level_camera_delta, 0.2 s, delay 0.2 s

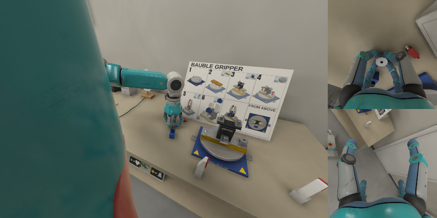R 406 -62 -280, 24 66 71, 97 -13 -20, 126, tips 0 -73 123, 72 0 123, 0 72 123, -72 0 123. L 43 357 418, 1 100 0, 46 -1 89, 20, tips 0 13 123, 14 0 123, 0 -21 123, -19 0 122. Base. Head 60 33. Camera 370, 0 54 84, 100 0 0

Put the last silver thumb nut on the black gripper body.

Rr500500500 L501480499500498500485t500487493i482500490m499521490r520500490 B500500500 E499500
